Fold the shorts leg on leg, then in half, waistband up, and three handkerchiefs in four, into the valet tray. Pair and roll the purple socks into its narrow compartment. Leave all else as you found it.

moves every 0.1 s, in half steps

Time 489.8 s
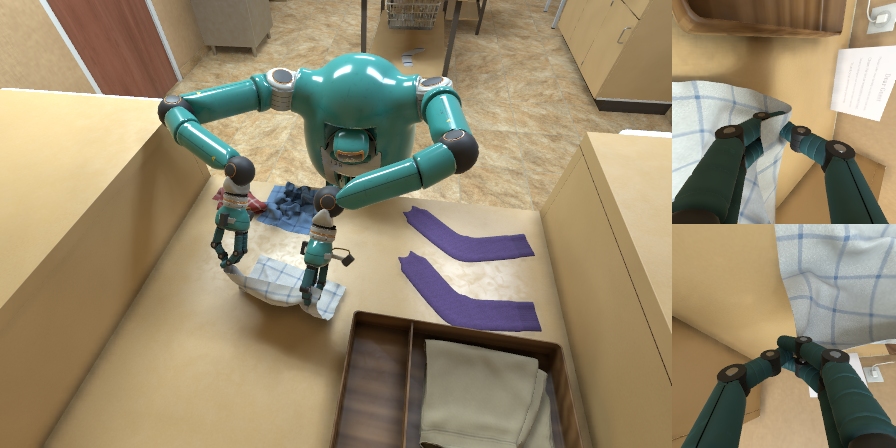C550 R425684373476575438593500463000t500501641i512501644m488500644e387632463 L478685347475571434474429434000t500502641i512496644m488495645e564626404

R501518498504512497500 L496518487500512500500
R502518501506510496500 L499518493500512500500
R503520504508508497500 L501520498500508500500
R506522510509504496500 L505522507500504500500e507504499
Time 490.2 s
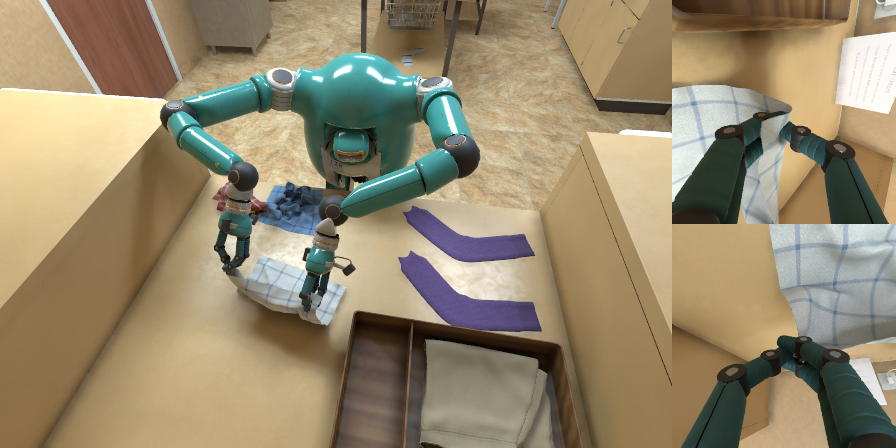C550 R425689374473578444590500457000t500501641i512501644m488500644e388634460 L478690346470571436470429436000t500502641i512496644m488495645e565629404

R510524516512502495500 L506524514
R511524523512500495500 L510524521
R511526526512500495500 L511528523
R511526526512500495500 L512526522
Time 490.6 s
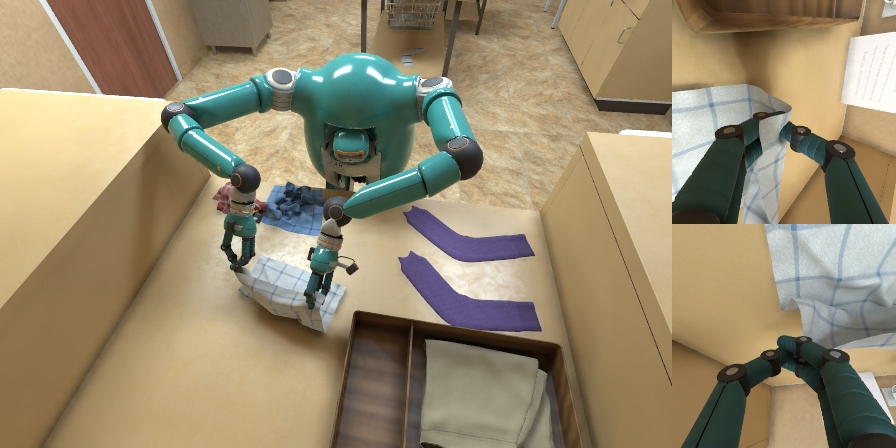C550 R427694379476584450590500457000t500501641i512501644m488500644e388635460 L480695350470571436469429436000t500502641i512496644m488495645e567631403

R512524524512500495500e496500503 L512526522
R511524523509500496500e496500503 L510526521
R510522521509500496500 L510526521
R510524521509500496500 L510522521
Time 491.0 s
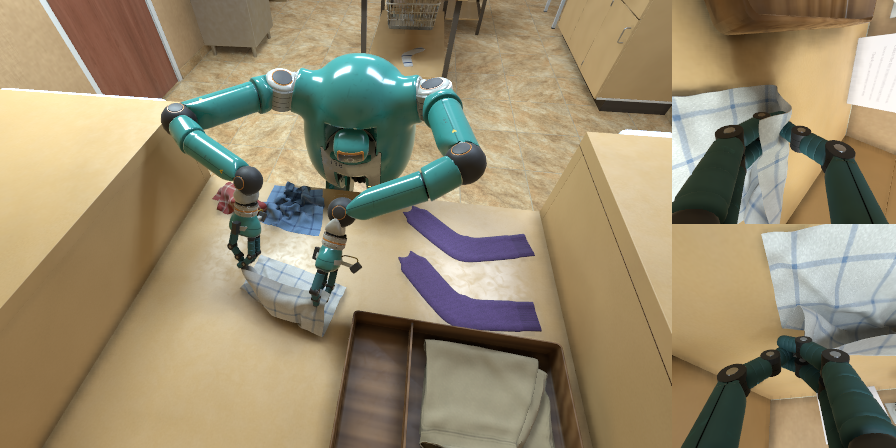C550 R430699384479588456590500457000t500501641i512501644m488500644e388636460 L482701354470571436469429436000t500502641i512496644m488495645e570634403

R510522521509500496500 L510522521
R510522521509500496500 L510522521
R511520519508500497500 L510522521e507506499
R509520518508500497500 L509522518e506506501
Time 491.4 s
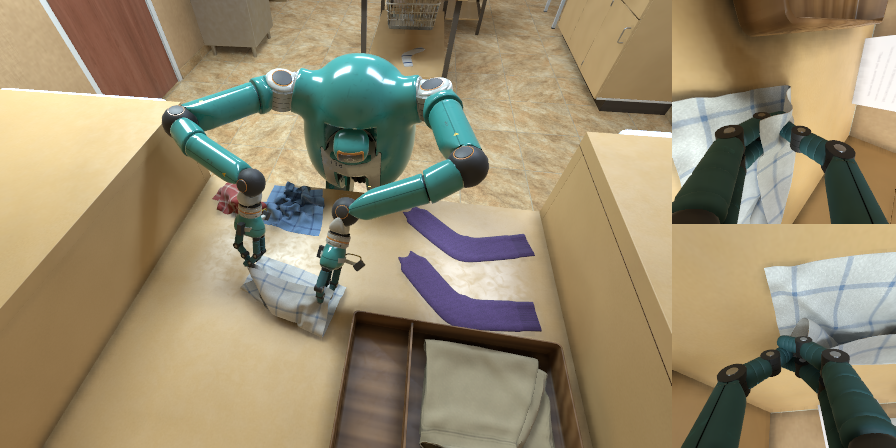C550 R432704388482591462590500457000t500501641i512501644m488500644e388638460 L484705359470571436470429436000t500502641i512496644m488495645e572636403

R509520518506500496500 L509520518e506508501
R507518517506500496500 L508518520e507508499
R507518517506500496500 L509518518
R504510509 L504510509
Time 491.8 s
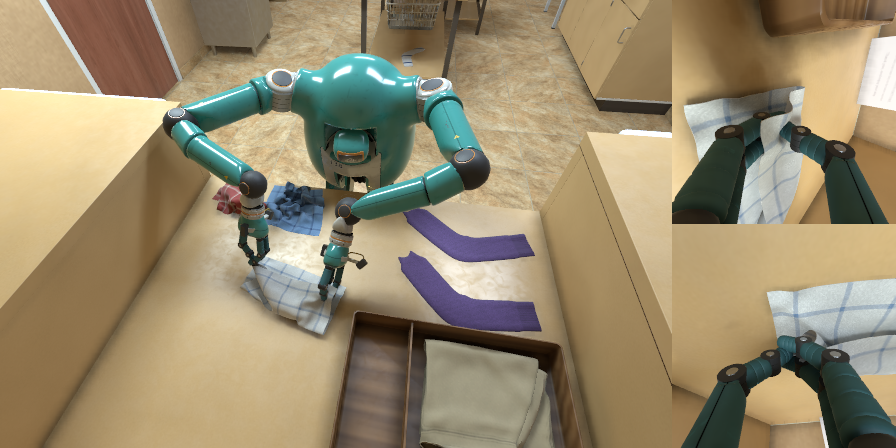C550 R434708392484593466590500457000t500501641i512501644m488500644e388639460 L486709363470571436469429436000t500502641i512496644m488495645e573638403

hold
R500500500
hold
R500500500502498501500
R501500503503490504500 L501500503
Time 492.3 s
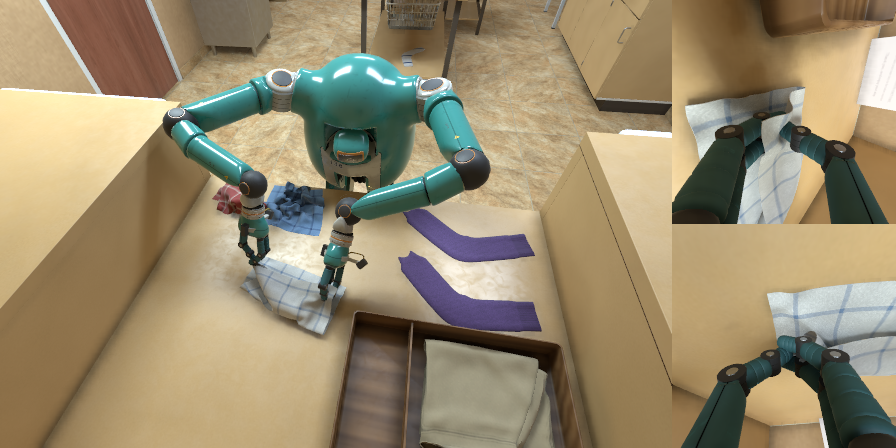C550 R434708392484593466590500457000t500501641i512501644m488500644e388639460 L486709363470571436469429436000t500502641i512496644m488495645e573638403

R502500505503480508500 L502500505503500499500
R503500508501474512500 L502500505
R503500508502472514500 L502500505503500499500
R502502510503470515500t500514492 L502502505504500497500
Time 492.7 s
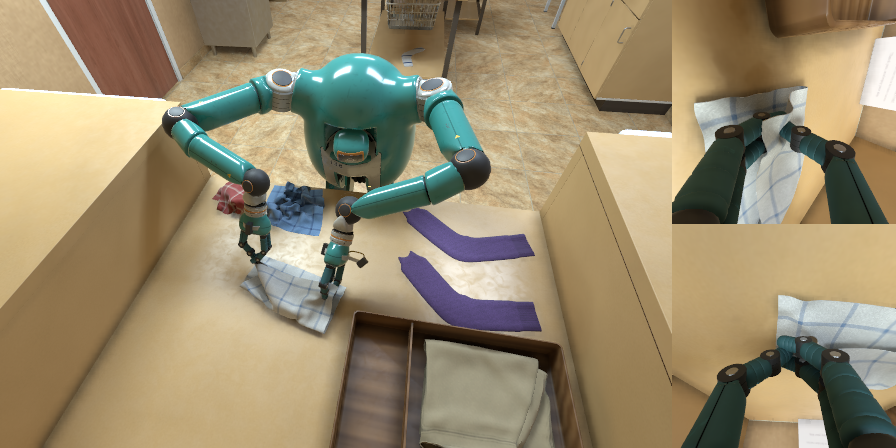C550 R434708394482592464597510476000t500501641i512501644m488500644e388639460 L487709364470572438469431435000t500502641i512496644m488495645e573638403

R503500508504468513500 L502500505
R504500511503468513500 L503500508503500499500
R504502511502468514500m500488494e502488501 L504502509503500499500
R504504511503466515500 L503502508504500497500
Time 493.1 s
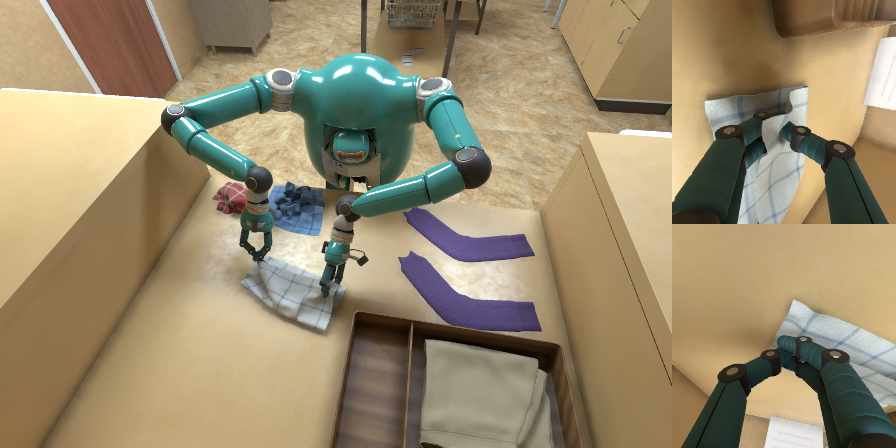C550 R435708396481590462598520500000t500501642i512501644m488501644e387637461 L487710366471574439468433433000t500502642i512496644m488495645e574637403

R506502510503466515500 L503502508505500498500
R505504512503466515500 L502502510505500498500t500486492
R505504512503466515500 L504504511505500498500
R505508512505468516500i500487494 L504506511506500496500
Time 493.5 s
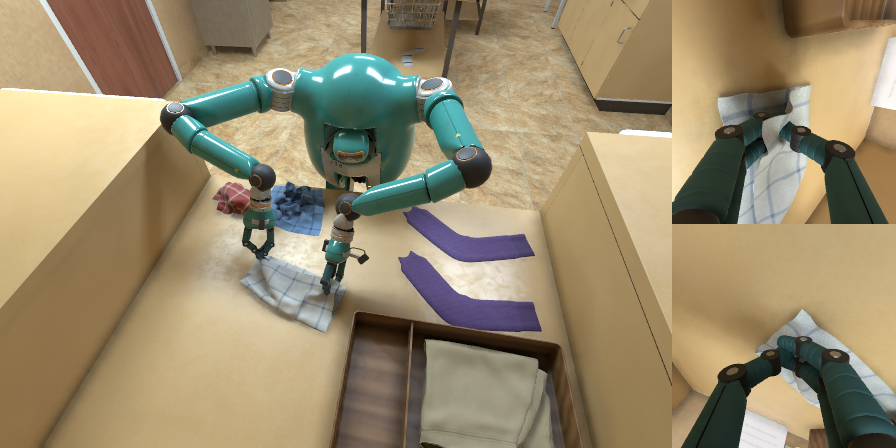C550 R436709398481590460592531525000t500501642i512501644m488501644e387636461 L488710368472577442467436431000t500502642i512496644m488495645e574637403

R506510510505470516500 L504508509506500496500
R506514510503470515500 L504508509506500496500
R506516510504472513500t500515491 L505510512
R506516510503474513500m500487493 L504510511505502498500
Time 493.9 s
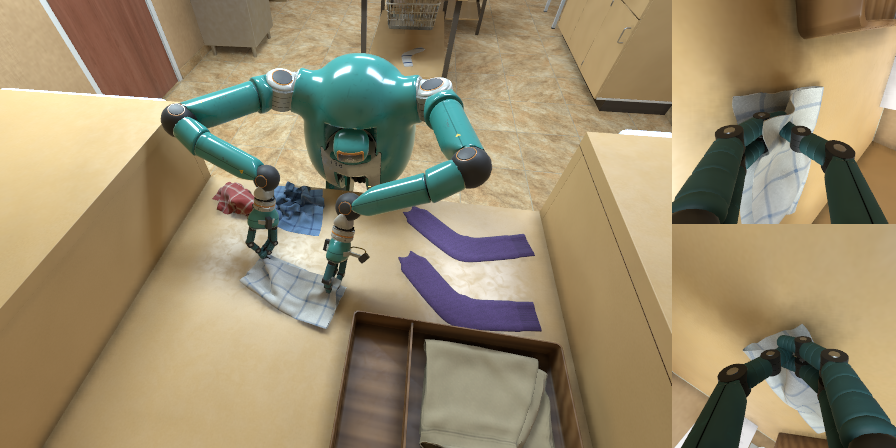C550 R438712400480589458580539545000t500501642i512501644m488501644e388636460 L489712370474579445466439428000t500502642i512496644m488495645e574637403

R507514508504478511500 L504510509505500498500
R504508506503486508500 L502506505504500497500
R499502502501494503500 L501502503
hold
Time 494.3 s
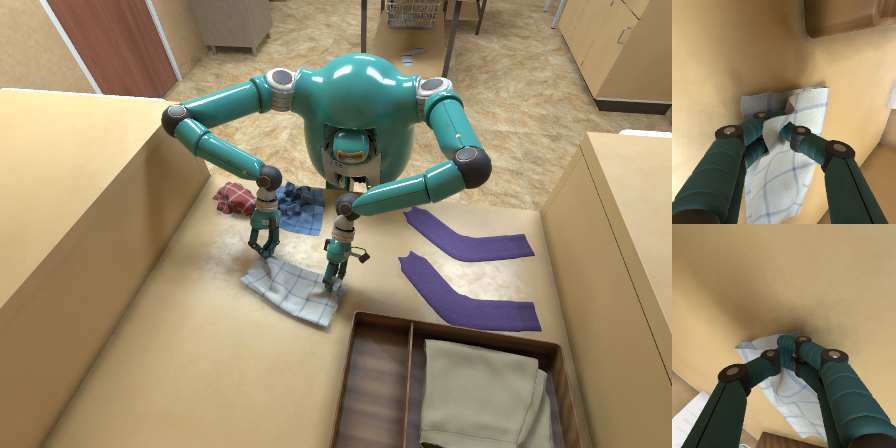C550 R438713401480588457574542552000t500501642i512501644m488501644e388637460 L490713371475581447465441427000t500502642i512496644m488495645e574637403

R500500500 L500500500
hold
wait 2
R499500502505500498500t500514491m500488493 L502498501509500496500
R498500504509500496500t500508495i500493496m500493496 L503496504518500491500t500493496i500507496m500508496e488478501
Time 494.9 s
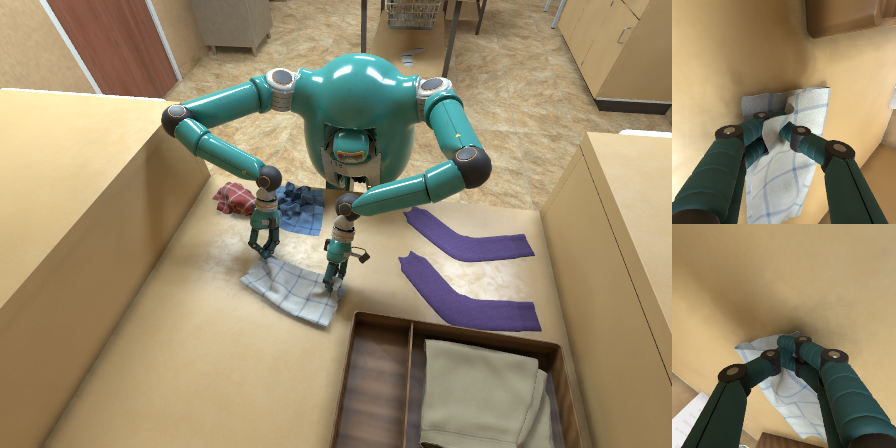C550 R438714401480589459574541553000t500501642i512501644m488501644e388637460 L490713371476583449464444426000t500502642i512496644m488495645e573636403

R497498505510500494500t500491501i500508500m500508500 L502494505518500491500t500507502i500494501m500495500
R496498507512500495500t500490503i500508502m500508502 L504498511514500494500t500511504i500491502m500493502
R498498508512500495500t500480504i500515502m500517502 L504498513512500495500t500521504i500482502m500483502
R499498506512500495500t500484504i500508502m500513503 L506496514512500495500t500511503i500491502m500492502
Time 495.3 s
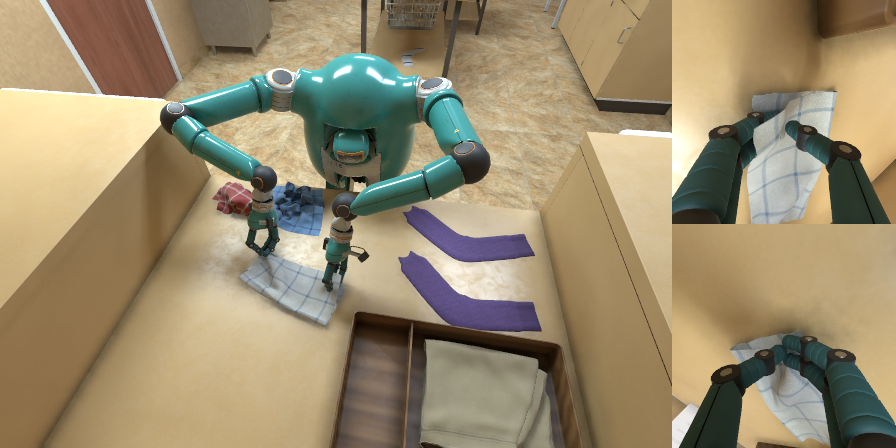C550 R438713403483592465576534556000t500495643i512506645m488506645e387635461 L490713373480588458462453420003t500510644i512490646m488490646e572633403

R498498508509502496500t500483502i500512501m500516501 L508496515509500496500t500511500i500489500m500490500
R498496508t500496500i500505500m500505500 L509498513t500503500i500497500m500497500
R500498509504502497500t500494500i500509500m500507500 L508498515503500499500t500504500i500495500m500495500
R500496509504502497500t500498499m500503500 L508498515504500497500t500503500m500496500
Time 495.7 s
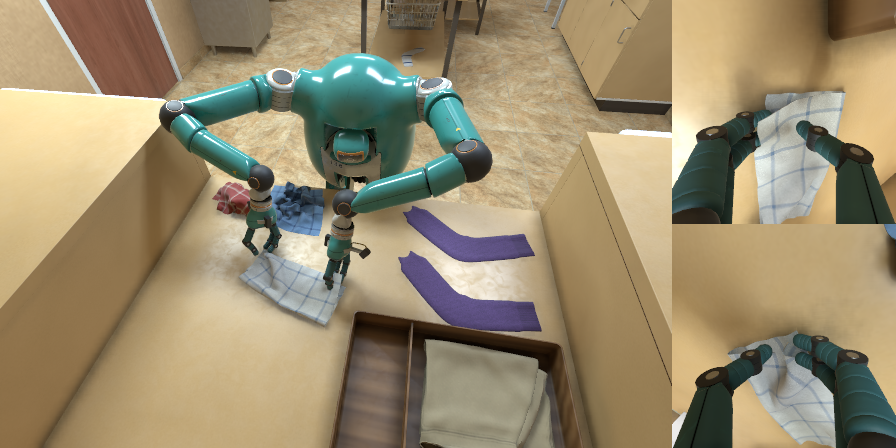C550 R437713405486595471577529556024t500478646i512519646m488520646e387634462 L492712377482591463461459418026t500523646i512479646m488479647e573632403

R498496508504502497500t500497500i500505500m500504500 L506498514504500497500i500497500
R498496508504502497500t500498500i500503500 L506498514503500499500t500502500i500498500
R500496509 L506498514503500499500
R501496507504502497500t500498500i500502500m500501500 L506498514503500499500t500501500i500499500m500499500
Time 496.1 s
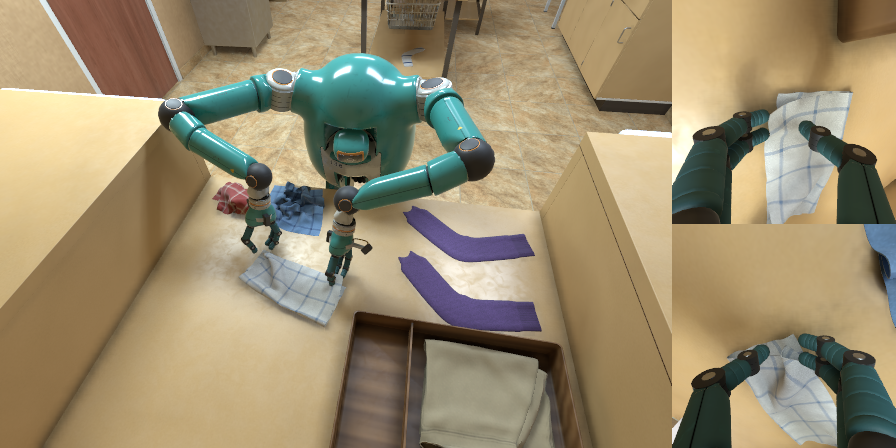C550 R437712407487595473578526556032t500475645i512524646m488524646e386634463 L494712380483592465460461417032t500525646i512476647m488476647e574631403

R499496506t500499500m500501500 L507498513503500499500i500499500
R498494504503502499500t500498500i500502500m500502500 L506496510503500499500t500502500i500498500m500498500
R497486501504510496500 L504486509504500497500
R496476496504518493500e504482502 L503476508506500496500
